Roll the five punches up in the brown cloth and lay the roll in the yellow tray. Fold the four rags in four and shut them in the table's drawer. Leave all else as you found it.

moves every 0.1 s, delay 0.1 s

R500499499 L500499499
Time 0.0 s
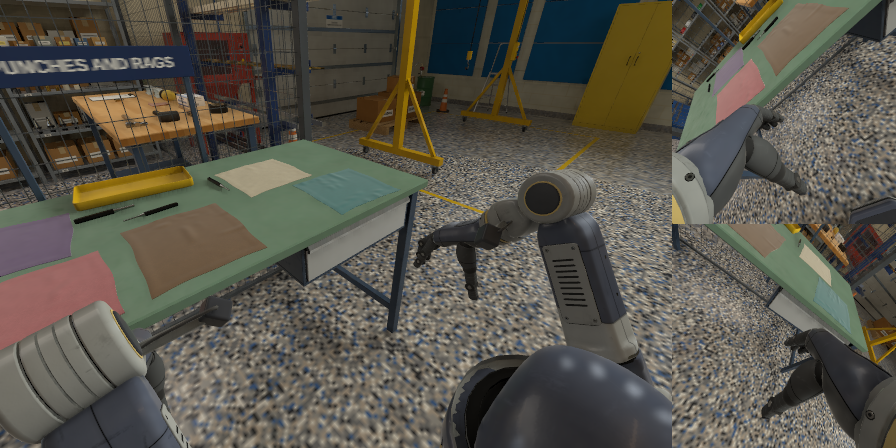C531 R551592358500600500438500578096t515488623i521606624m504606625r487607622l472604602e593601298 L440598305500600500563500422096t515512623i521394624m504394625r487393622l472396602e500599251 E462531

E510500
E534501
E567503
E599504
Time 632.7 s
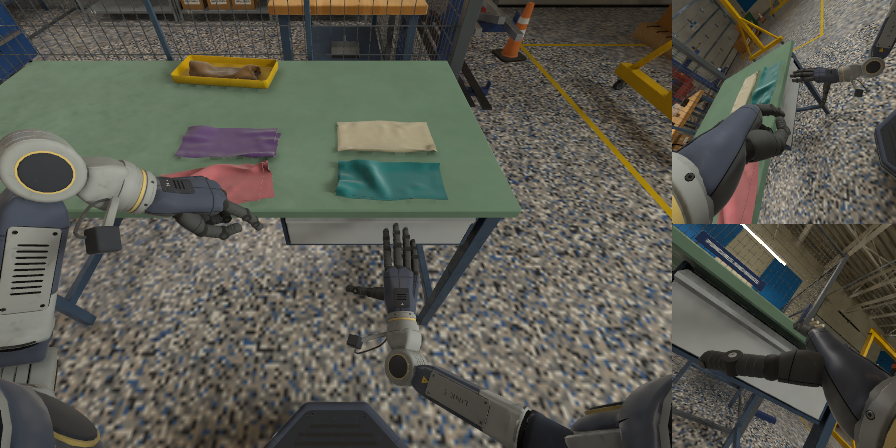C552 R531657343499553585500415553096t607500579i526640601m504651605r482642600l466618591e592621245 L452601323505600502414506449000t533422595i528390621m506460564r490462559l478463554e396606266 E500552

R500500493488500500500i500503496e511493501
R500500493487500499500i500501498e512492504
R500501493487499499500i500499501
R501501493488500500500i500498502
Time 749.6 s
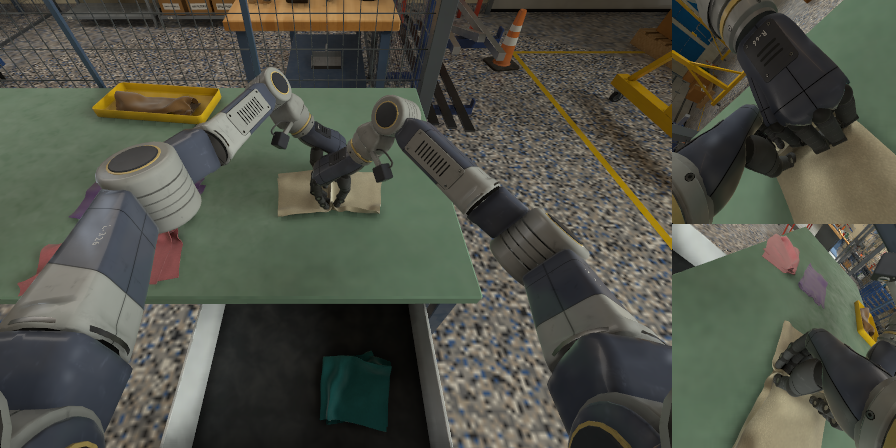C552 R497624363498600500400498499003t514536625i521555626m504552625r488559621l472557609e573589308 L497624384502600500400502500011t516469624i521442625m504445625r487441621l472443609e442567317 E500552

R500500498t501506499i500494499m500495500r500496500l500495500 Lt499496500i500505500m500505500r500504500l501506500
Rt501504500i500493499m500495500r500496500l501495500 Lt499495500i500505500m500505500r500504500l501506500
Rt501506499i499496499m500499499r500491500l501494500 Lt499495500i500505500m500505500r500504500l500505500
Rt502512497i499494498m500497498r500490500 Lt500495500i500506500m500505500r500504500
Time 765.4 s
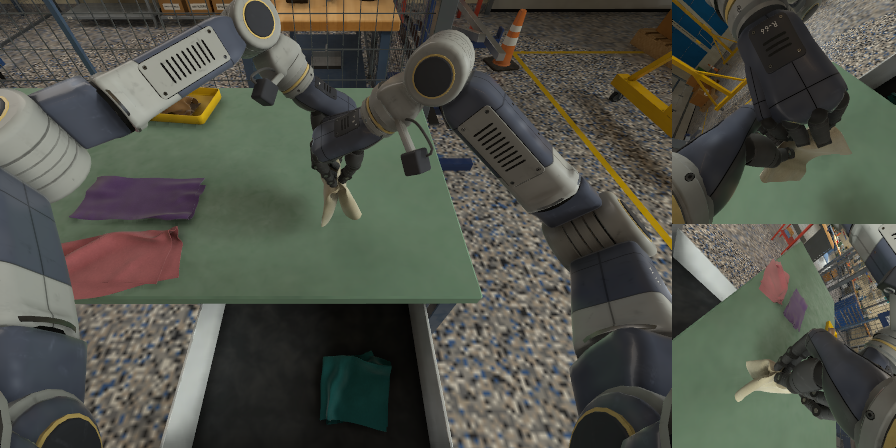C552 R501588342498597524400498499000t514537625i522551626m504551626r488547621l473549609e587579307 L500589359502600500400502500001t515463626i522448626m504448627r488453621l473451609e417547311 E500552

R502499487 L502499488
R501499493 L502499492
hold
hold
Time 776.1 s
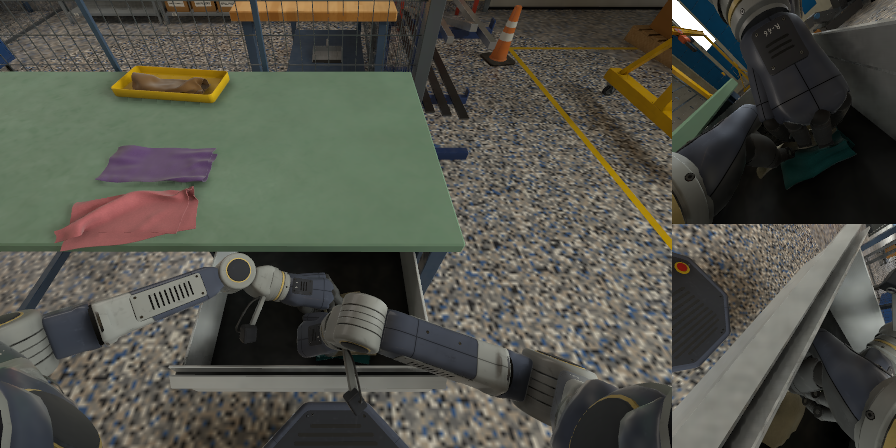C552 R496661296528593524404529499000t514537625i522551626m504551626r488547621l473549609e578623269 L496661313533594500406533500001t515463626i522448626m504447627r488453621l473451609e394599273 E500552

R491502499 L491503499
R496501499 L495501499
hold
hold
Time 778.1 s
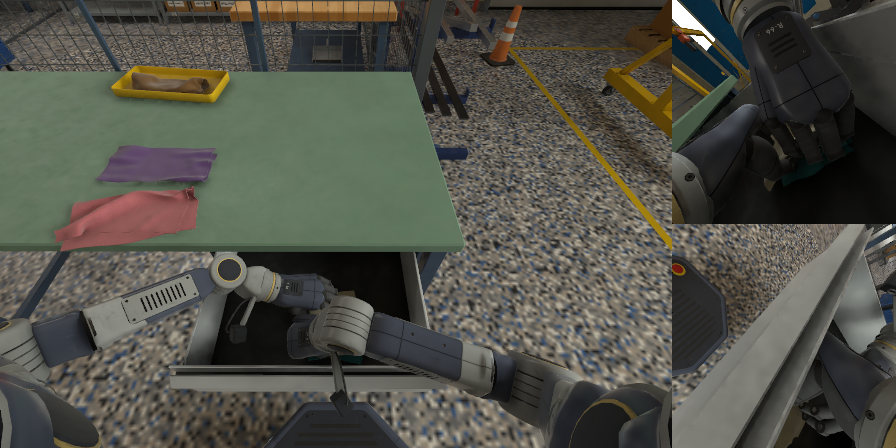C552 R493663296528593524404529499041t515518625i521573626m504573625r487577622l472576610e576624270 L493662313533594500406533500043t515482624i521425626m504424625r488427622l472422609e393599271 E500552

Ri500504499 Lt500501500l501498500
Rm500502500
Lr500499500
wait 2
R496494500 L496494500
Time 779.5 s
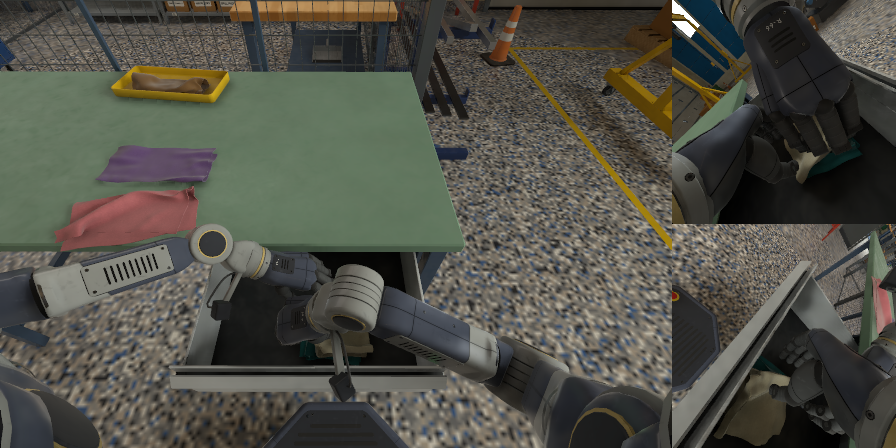C552 R489641296515598516401515499044t515517625i521576625m504576625r487577622l472579609e573622275 L486641316519598500402519500044t515483624i521424625m504424625r487423621l473421609e387574282 E500552

R504463500494501506500 L499463505500500506500e501464513
R505464500495501506500 L499463504500500506500e502467510
R506464501495501505500 L499462504500500505500e503469508
R508464503494500505500e500492514 L499463506500500505500e505471507
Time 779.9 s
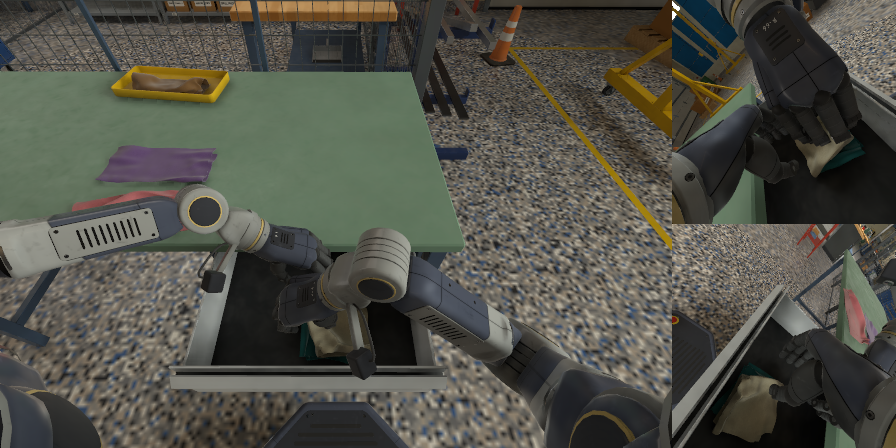C552 R490625296505600508400505499044t515517625i521576625m504576625r487577622l472579609e573618283 L485625318509600500400509500044t515483624i521424625m504424625r487423621l473421609e388558287 E500552

R508465506494500505500e502487518 L497465509500500506500e506474507
R510469513496500504500 L493469516500500504500e506482505
R512474520498500502500 L490474522500500502500e504490503
R514480526499500501500 L487481527e504498504
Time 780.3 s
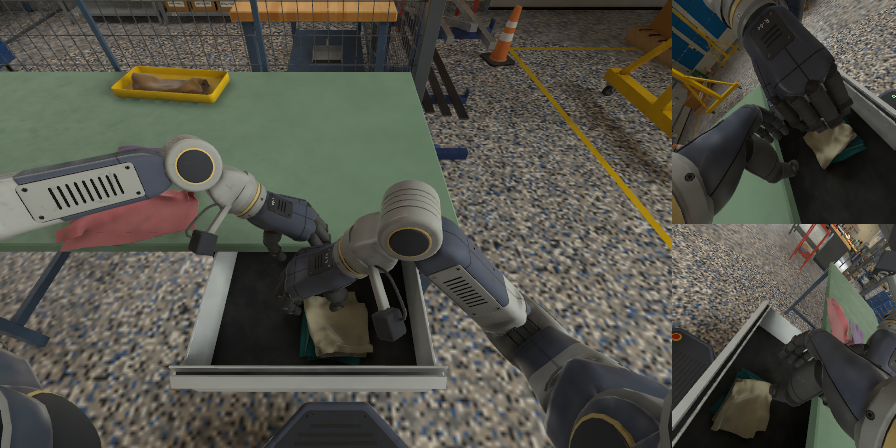C552 R494610300499600501400499499044t515517625i521576625m504576625r487577622l472579609e574612291 L482610324502600500400502499044t515483624i521424625m504424625r487423621l473421609e389549289 E500552

R514485529 L485486529e504502505
R514488531 L484488530e503504505
R514489530 L484489530e505503507
R513490527 L485491527e506499507
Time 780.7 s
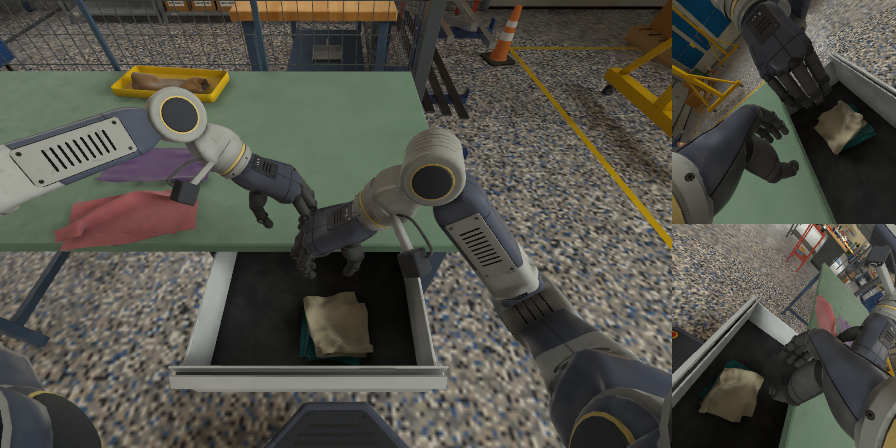C552 R500604315498600500400498499044t515517625i521576625m504576625r487577622l472579609e577606295 L475604339502600500400502499044t515483624i521424625m504424625r487423621l473421609e391551290 E500552

R511492524500501500500 L488491523
R509493520 L490492520
R508494515 L492493515
R505496508 L496496507
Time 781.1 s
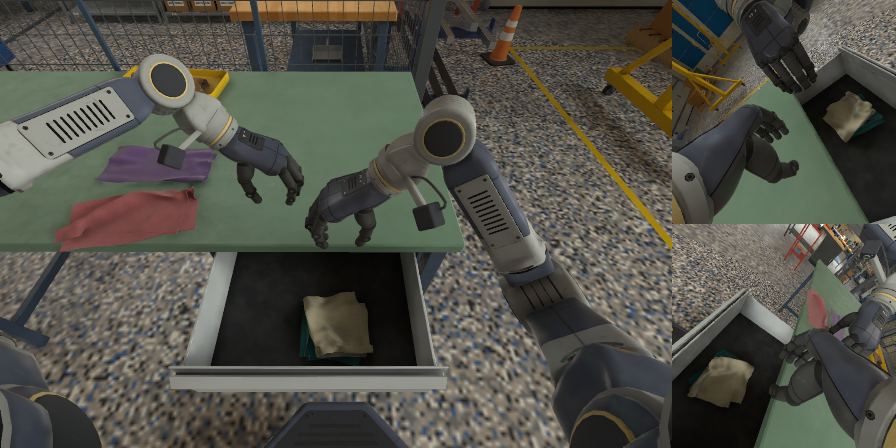C552 R504601323498600500400498500044t515517625i521576625m504576625r487577622l472579609e578602298 L470601347502600500400502500044t515483624i521424625m504424625r487423621l473421609e393551293 E500552

L499498501
hold
hold
hold
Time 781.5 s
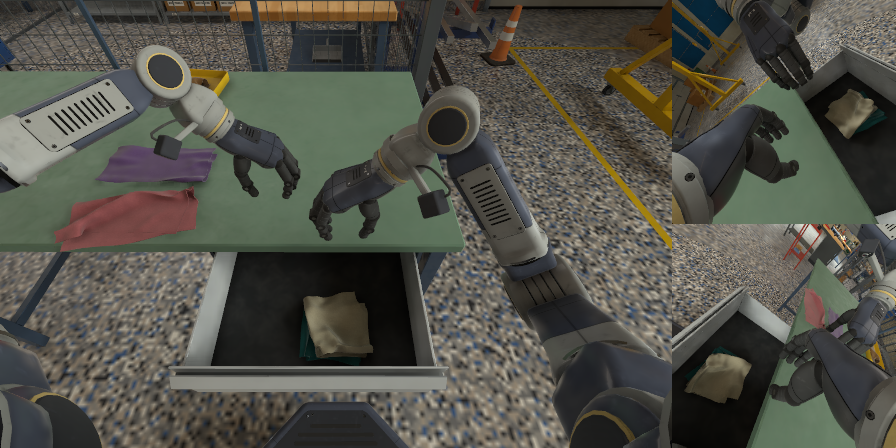C552 R505600325498600500400498500044t515517625i521576625m504576625r487577622l472579609e578602298 L470600348502600500400502500044t515483624i521424625m504424625r487423621l473421609e393550293 E500552

hold
B500505500
B500513500
B501522500
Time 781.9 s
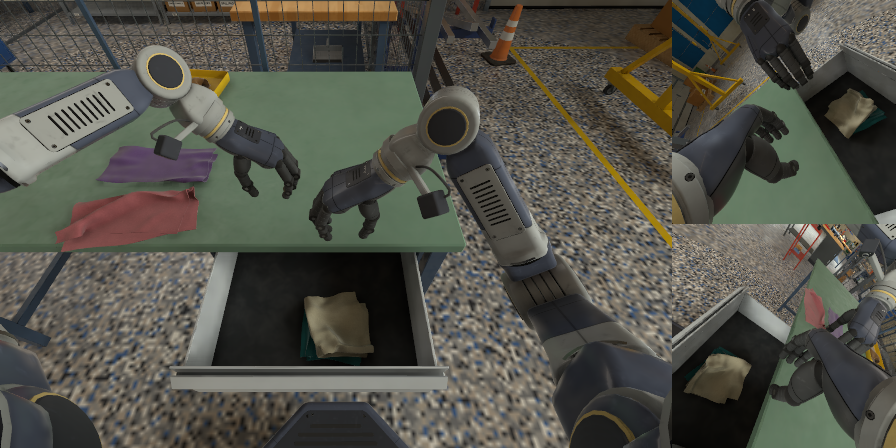C552 R504600325498600500400498500044t515517625i521576625m504576625r487577622l472579609e577602298 L469600348501600500400501499044t515483624i521424625m504424625r487423621l473421609e391550293 E500552

B501531500
B501539500
B501546500
B502552501
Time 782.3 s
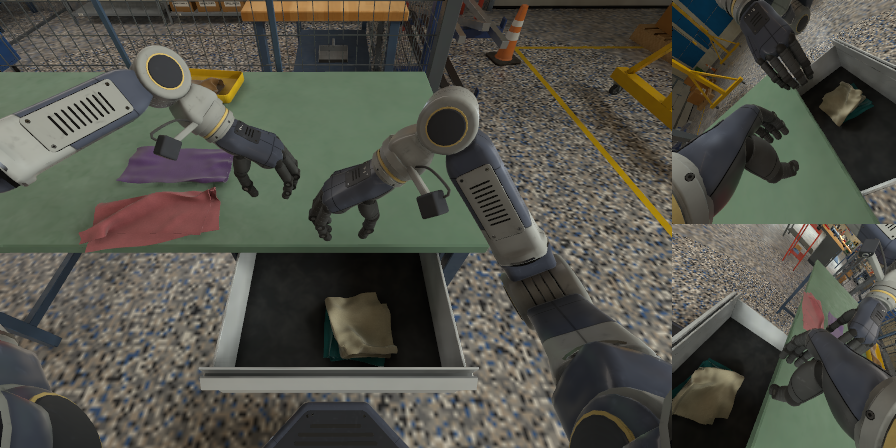C552 R504600325498600500400498500044t515517625i521576625m504576625r487577622l472579609e578602298 L469600348502600500400502499044t515483624i521424625m504424625r487423621l473421609e392550293 E500552

B502558501
B502562500
B502565500
B502566500
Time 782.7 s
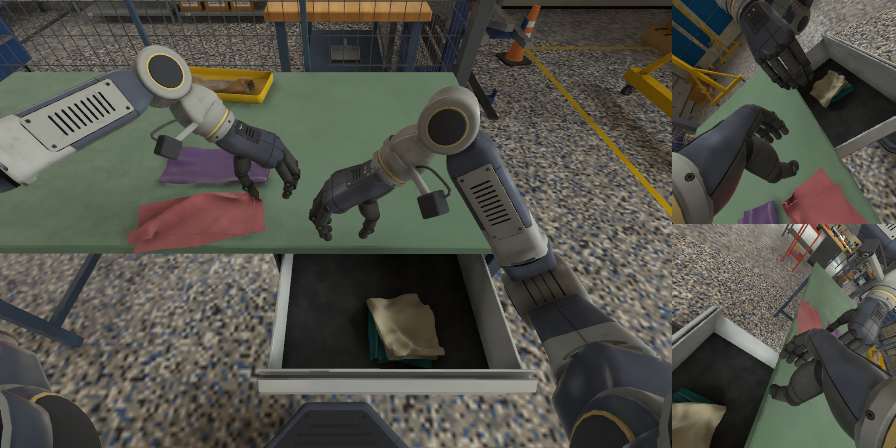C552 R505600325498600500400498500044t515517625i521576625m504576625r487577622l472579609e582602298 L470600348502600500400502499044t515483624i521424625m504424625r487423621l473421609e396550293 E500552

B502567500
B502566501
B502564501
B502560500
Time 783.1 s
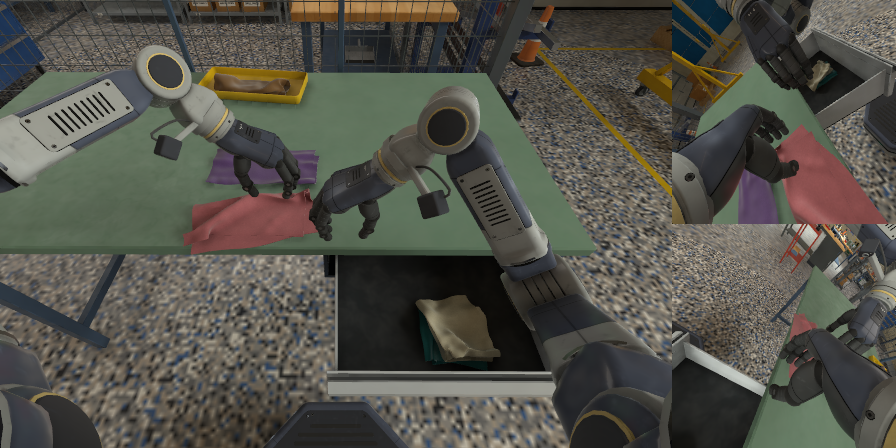C552 R505600325498600500400498500044t515517625i521576625m504576625r487577622l472579609e579602298 L470600348502600500400502499044t515483624i521424625m504424625r487423621l473421609e393550293 E500552

B502555500
B502549500
B501543500
B501536500
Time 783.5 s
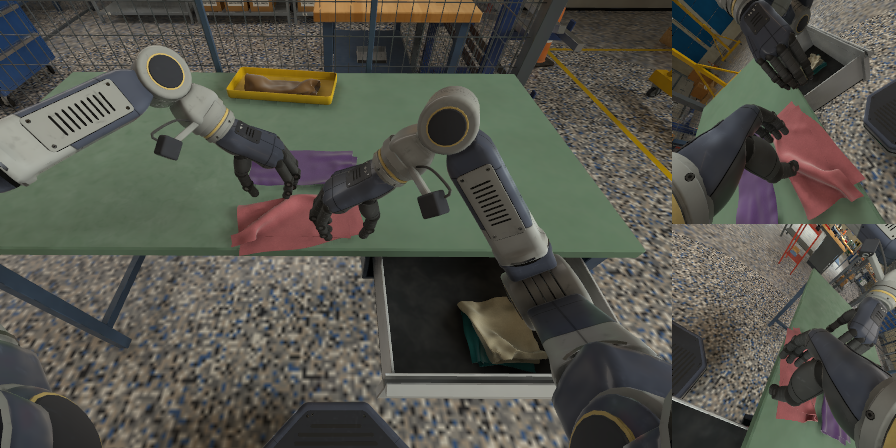C552 R505600325498600500400498500044t515517625i521576625m504576625r487577622l472579609e579602298 L470600348502600500400502499044t515483624i521424625m504424625r487423621l473421609e394550293 E500552

L502499499 B501527501
B501518500
B500509500
hold
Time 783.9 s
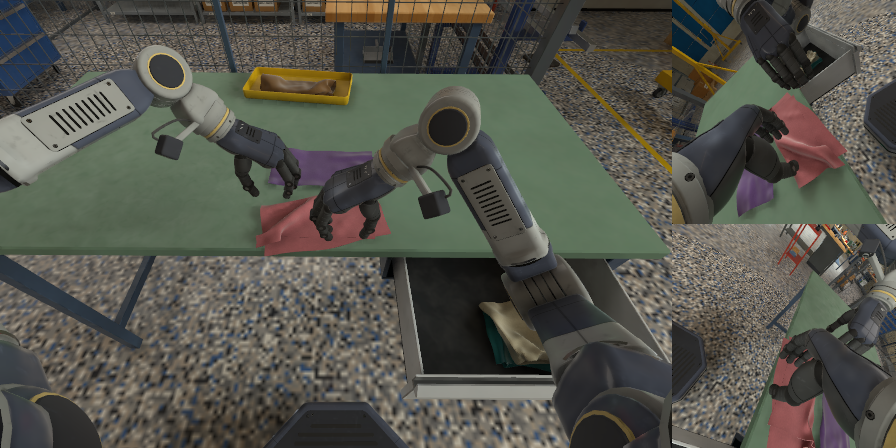C552 R505600325498600500400498500044t515517625i521576625m504576625r487577622l472579609e580602298 L470600348502600500400502499044t515483624i521424625m504424625r487423621l473421609e394550293 E500552

hold
hold
hold
R499500500 Lt500499500i500501500m500501500r500501500
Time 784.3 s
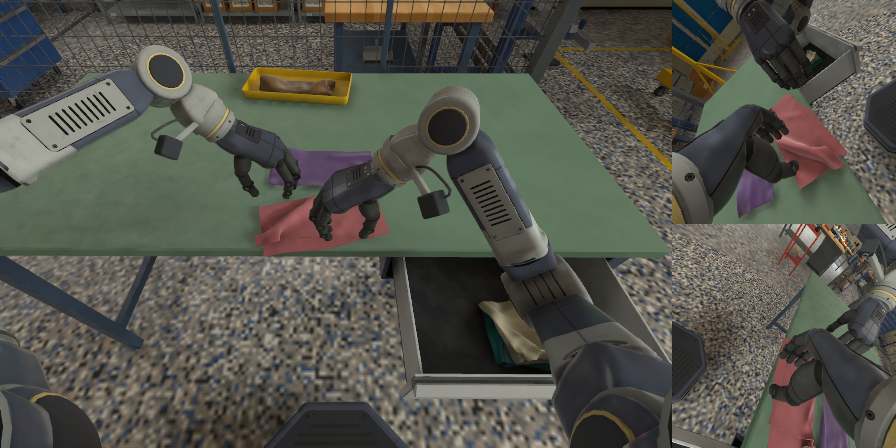C552 R505600325498600500400498500044t515517625i521576625m504576625r487577622l472579609e578602298 L469600348502600500400502500044t515483624i521424625m504424625r487423621l473421609e393550293 E500552

R498504505 L499504502t500491500i500510500m500510500r500509500l500508500
R496508512 L498509505t500496500i500502500m500501500r500506500l500507500
R493512518 L497514508t501486498i500507499m500504499r500506500l500507500
R491514521 L496517510t500496500i500506500m500506500r500505500
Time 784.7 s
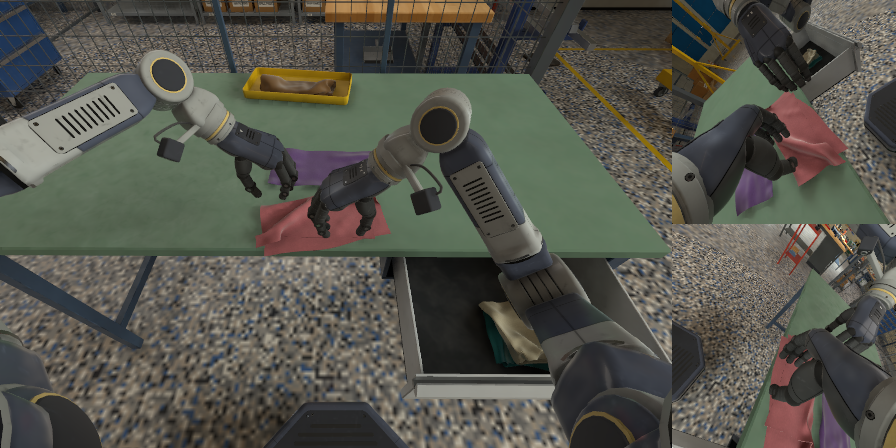C552 R502604331498600500400498500044t515517625i521576625m504576625r487577622l472579609e577602299 L468605351502600500400502500029t516473624i521431625m504428625r487431621l473429609e394553294 E500552

R490516522 L495518510i500505500m500505500l500505500
R490516522 L495517510t499500501i500503500m500505500e505509506
R490515522 L496517510t500492499i500504499m500502499e507508507
R492515522 L496518509t502481494i499510497m500505498e507510507
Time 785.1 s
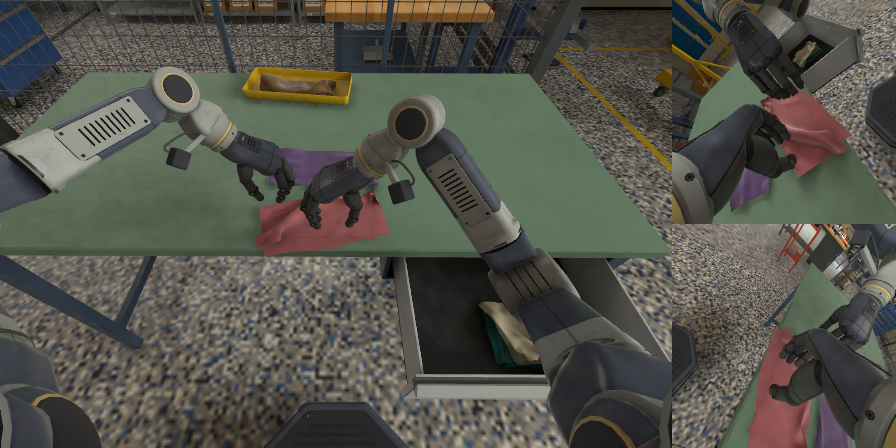C552 R498610340498600500400498500044t515517625i521576625m504576625r487577622l472579609e573601301 L466611356502600500400502500021t515471624i521435625m504434625r487435621l472433609e396557296 E500552

R493518519 L497519506t500498500i500501500m500501500e506511506
R494521515 L499519503t499506502i500497501
R496521507 L500517500
R499517502 L500513499
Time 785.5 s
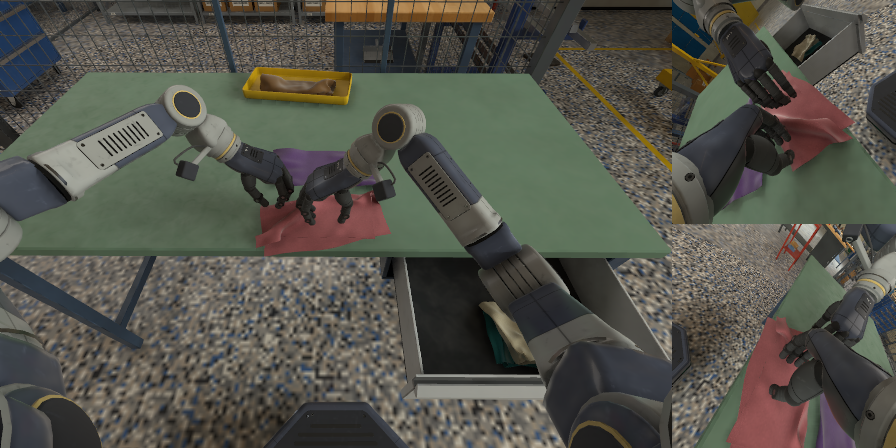C552 R495620347498600500400498500044t515517625i521576625m504576625r487577622l472579609e571602301 L465621358502600500400502500019t515470625i521436625m504436625r487435621l472433609e397562297 E500552

R501510499 L500507499
hold
hold
L501499499
R500500499
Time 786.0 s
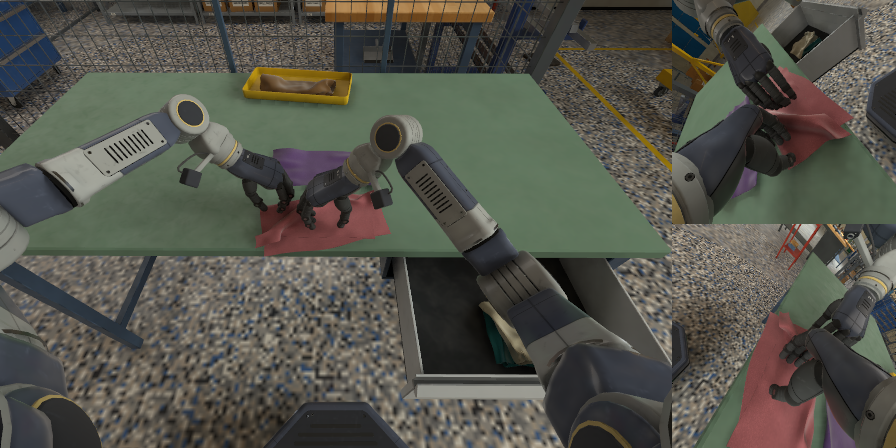C552 R495622347498600500400498500044t515517625i521576625m504576625r487577622l472579609e571603300 L466622358502600500400502500020t515471625i521436625m504436625r487435621l472433609e397564297 E500552

hold
hold
L501499499
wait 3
R501500499 L501500498
R501502499 L501502498
R501503499 L500504499
R500503499 L500504499
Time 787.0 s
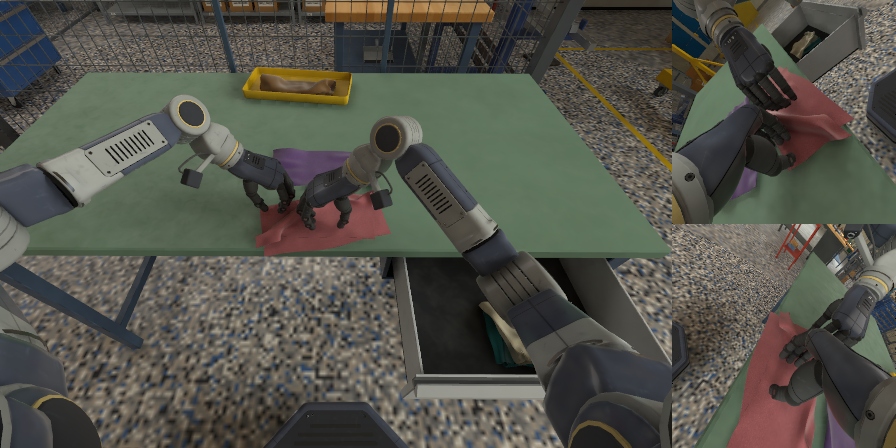C552 R495623347498600500400498500044t515517625i521576625m504576625r487577622l472579609e571604299 L466623358502600500400502499020t515471625i521436625m504436625r487435621l472433609e397564297 E500552

R500502499 L500503499
R501502499 L500502499
R501501499 L500501499
hold
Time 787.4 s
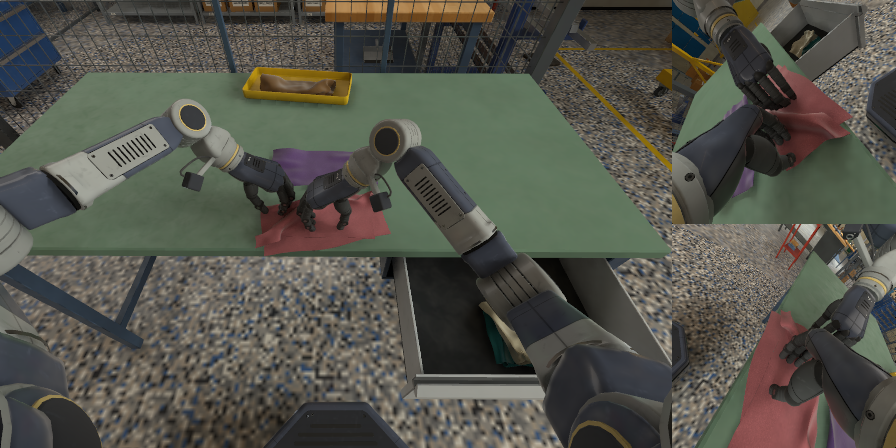C552 R495624347498600500400498500044t515517625i521576625m504576625r487577622l472579609e570604299 L465624358502600500400502499020t515471625i521436625m504436625r487435621l472433609e397565297 E500552

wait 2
R501500498t501500499 Lt501501499
R502500498
R503500497 L501500499
R504500497 L501500499t501501500
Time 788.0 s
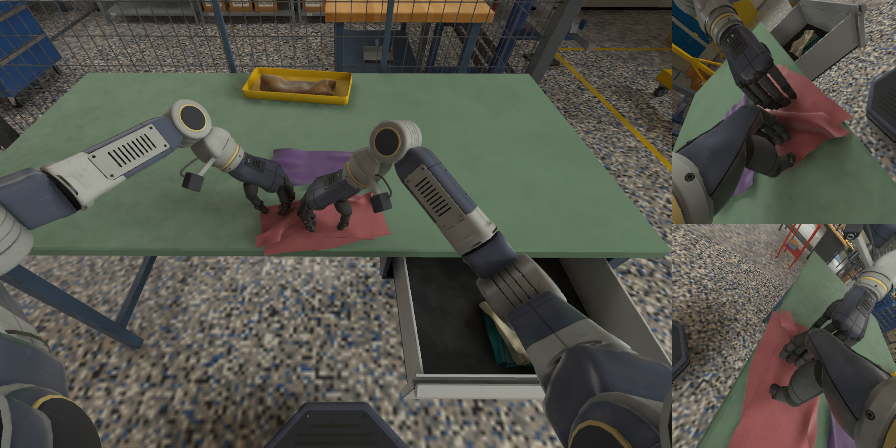C552 R496624347498600500400498500043t515518624i521576625m504576625r487577622l472579609e571604299 L465624358502600500400502500020t515471624i521436625m504436625r487435621l472433609e397565297 E500552

R504500497 Lt501501501
R504500497 Lt500499500i500501500r500506500l500506500
R504500497t500499501 Lt501494499i500504499m500502500
R504500497 Lt501491498i500506499m500503499
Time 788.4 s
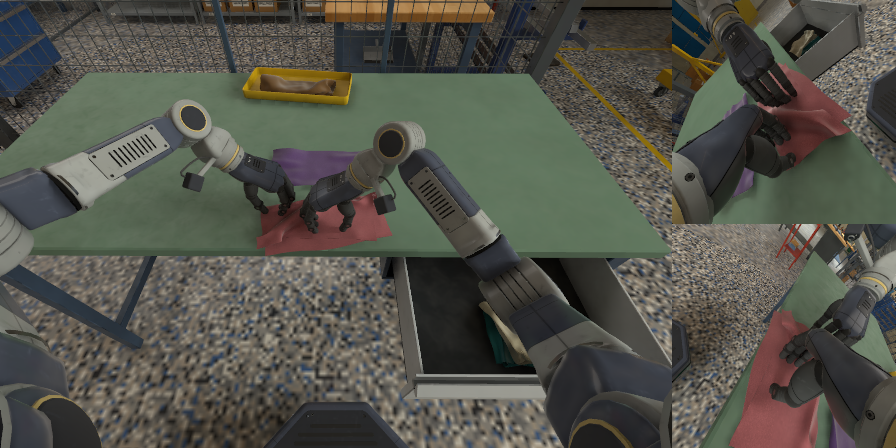C552 R497624346498600500400498500043t515518624i521576625m504576625r487577622l472579609e572605298 L466624358502600500400502500019t515470624i521436625m504436625r487438622l472436610e397565297 E500552

R504500497 Lt501494498i500504499r500502500
R504500496 Lt500498500i500501500r500502500l500502500
R504500496 Lt499502501m500501500r500502500
R504500497t500498500 Lt499504502i500498501m500500501
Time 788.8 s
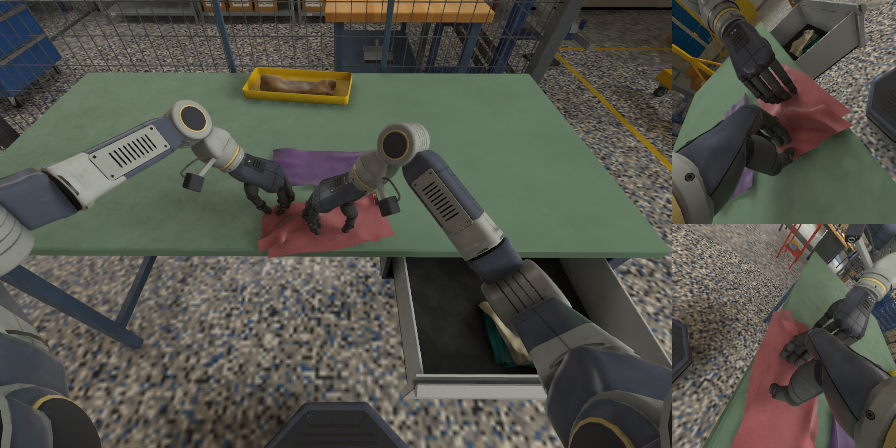C552 R499624345498600500400498500043t515518624i521576625m504576625r487577622l472579609e573606297 L466625358502600500400502500009t516464622i521441624m504438624r487441622l472440609e397565297 E500552

R504500497 Lr500501500l500501500
Lm500501501r500502500l500501500
Li500501500l500502500
R501500499 Li500501500
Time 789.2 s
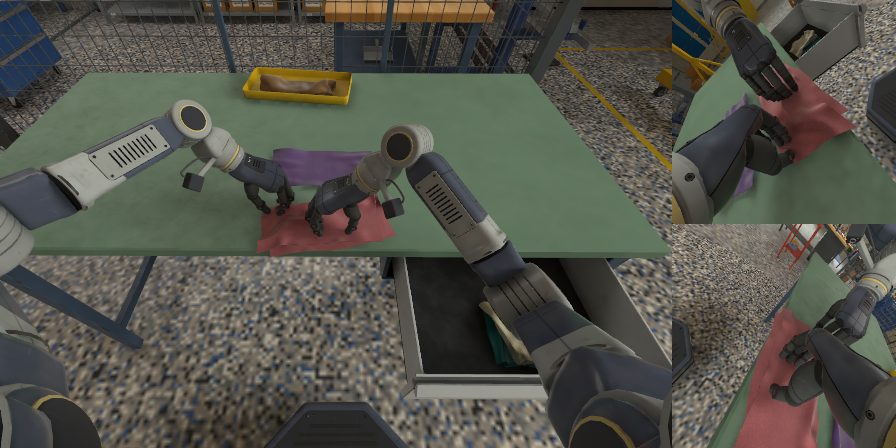C552 R500624344498600500400498500043t515518624i521576625m504576625r487577622l472579609e573606296 L466624358502600500400502500012t515467624i521440625m504439626r487444622l472442609e397565297 E500552

Rt501498500 Lm500501499r500501500
Ll500501500
Rt501497501 Lr500501500
Lm500501500
R501499499t501497501i500501500m500501500r500501500l500501500
R502496500t501497500 L500495498t500505501i500496501m500497501r500494501l500495501
R503491501t501497500 L499489497t500512501i500488501m500489501r500485501l500486501e498492499
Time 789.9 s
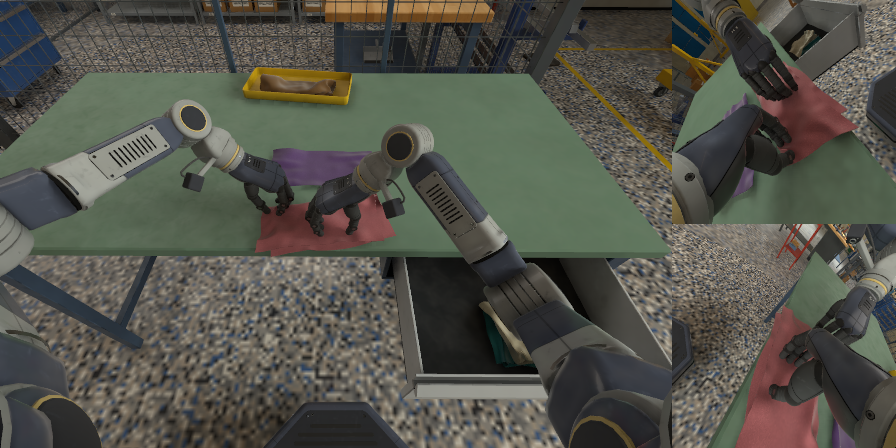C552 R500623344498600500400498500047t516515625i521577625m504577625r487578621l472580609e573606296 L465623358502600500400502500016t515469624i521438626m504438626r487442622l472440610e397565297 E500552

R503486503t500499499 L499484493t500515500i500484500m500487500r500481500l500483500e497489499
R504485505t499501499 L500482488500499500500t500512500i500487500m500487500r501487499l500484499e493490494
R504488511500498500500t499502500 L504486482500497500500r500491499l501489499e490493490
R503493517500496500500 L506493476500495500500t500503500m500496500r500495500e489493489
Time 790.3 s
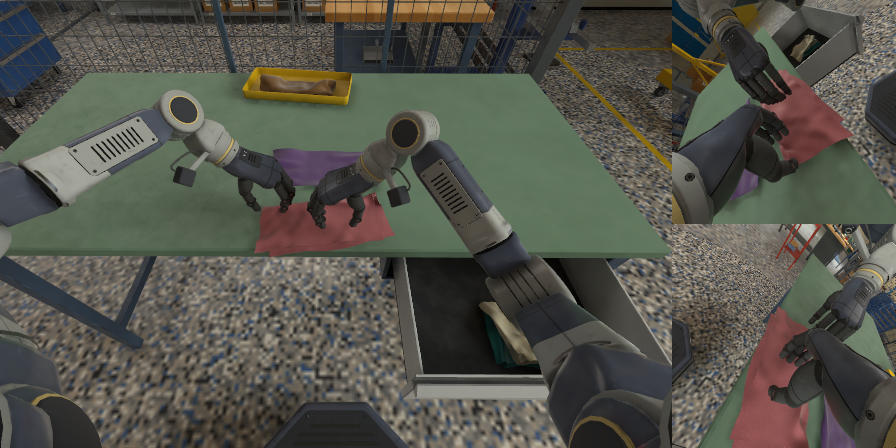C552 R502618349498600500400498498046t515516624i521577625m504577625r487578621l472580609e573602300 L466617352502600500400502497044t515483625i521423626m504423626r488425621l472421610e393561294 E500552

R503496520500495500500 L507497474500494500500e488493487
R503497521500495500500e495483513 L508498474500494500500e489494487
R503497521500496500500e494481512 L511498476500494500500e492494490
R503498521500496500500e492482512 L515498479500495500500e496494495
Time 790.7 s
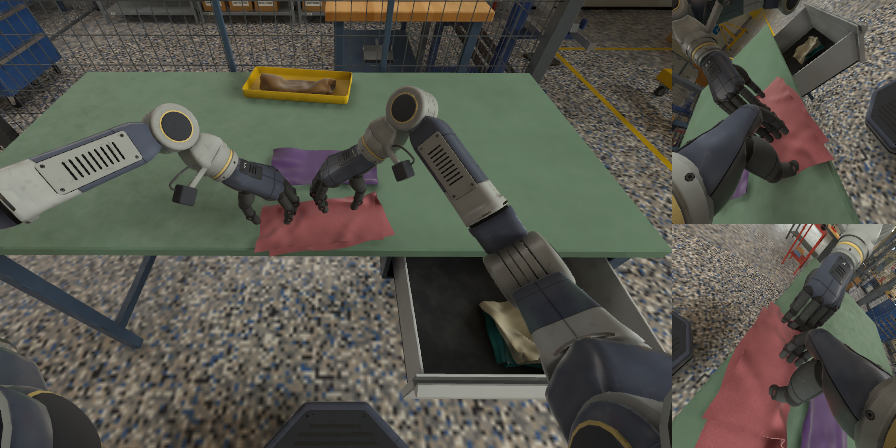C552 R503617358498600499400498491046t515516625i521577625m504577625r487578621l472580609e571595306 L470617341501600501401501487046t515483624i521423626m504422626r487423622l473420609e388557288 E500552

R500499519501496500500 L520499487e504495505
R496499517501496500500 L525500496e511497514
R489500510 L527501501e516499519
R483501502 L527501502e517499519
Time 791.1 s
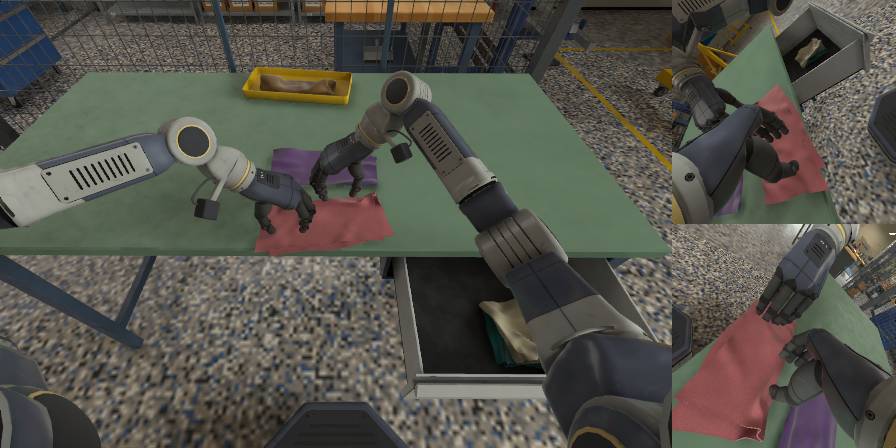C552 R500617364498600499401498486046t515516625i521577625m504577625r487578621l472580609e566589310 L479617340501600500401501486046t515483624i521423626m504422626r487423622l473420609e392555292 E500552

R479502497 L527501501e516499517
R479502495 L527501501500500499500e516499516
R483504496 L524503501
R488508497 L519506501
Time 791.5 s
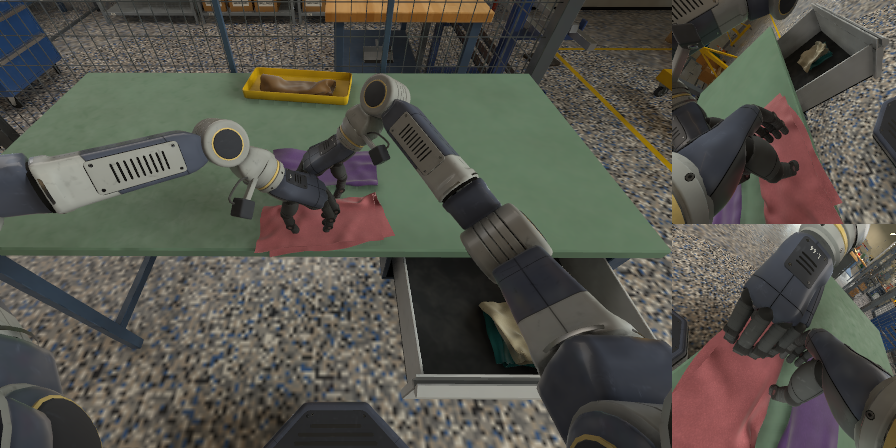C552 R491619363499600500401499486046t515516625i521577625m504577625r487578621l472580609e561589311 L491619341502600500401502486046t515483624i521423626m504422626r487423622l473420609e399554299 E500552

R493511497 L511510500
R498510498 L504511499
R501506499 L501507499
R501501499
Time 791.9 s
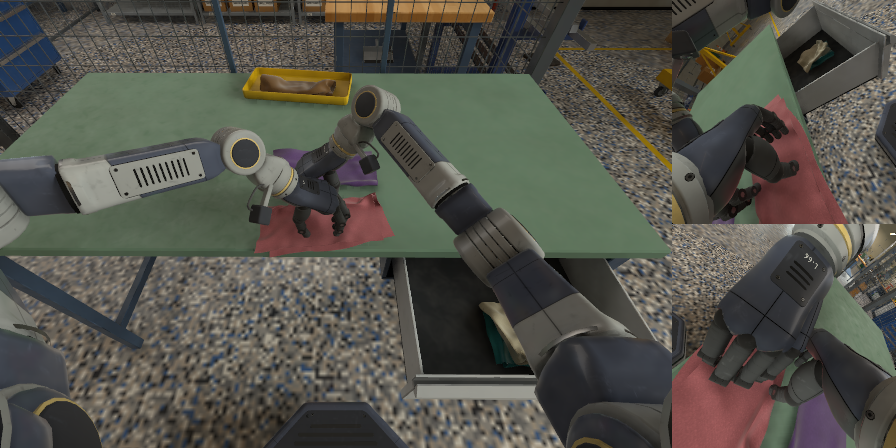C552 R490622363499600500401499486046t515516625i521577625m504577625r487578621l472580609e560591310 L493622341502600500401502486046t515483624i521423626m504422626r487422622l473420609e401557301 E500552

hold
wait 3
R501501499 L500501499
R501502499 L500502499
R500503499 L500503499
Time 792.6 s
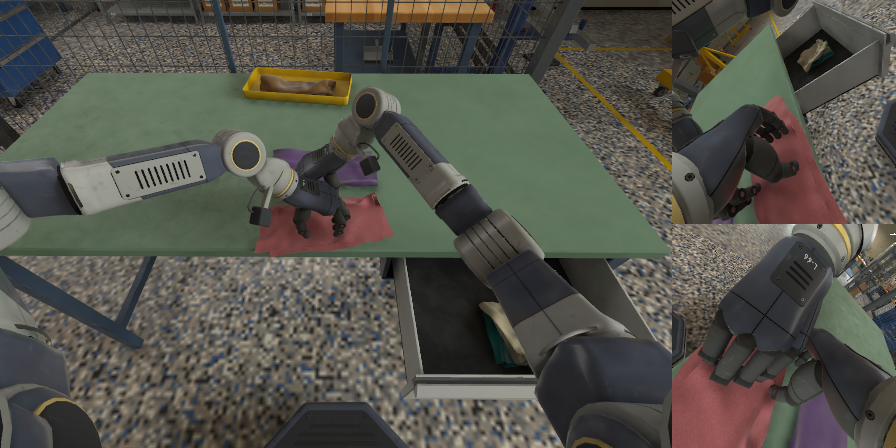C552 R490623363498600500401498486046t515516625i521577625m504577625r487578621l472580609e560591310 L493623341502600500401502486046t515483624i521423626m504422626r487422622l473420609e401557301 E500552

R500503499 L500504499
R500503499 L501504499
R501502499 L501503499
R501501498
